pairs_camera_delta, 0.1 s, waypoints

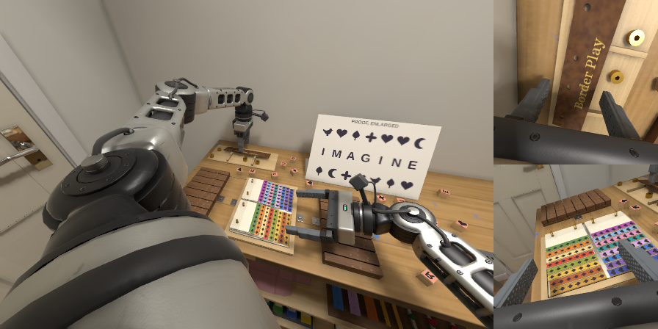R 127 116 418, -85 3 52, 42 -56 72, 110. L -12 -89 738, 0 79 62, -32 58 -75, 68. Base. Head 57 38. Camera 434, 0 -79 -62

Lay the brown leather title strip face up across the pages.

R: position x=+1 y=+0 z=+0 rotation rx=+0.1 ry=+0.3 rz=+0.1 | L: position x=+1 y=+16 z=+14 rotation rx=+0.0 ry=+0.1 rz=+0.0 | base forward=+0 left=+0 turn_left=-0.1 | head pan=-0.5 tilt=+0.1
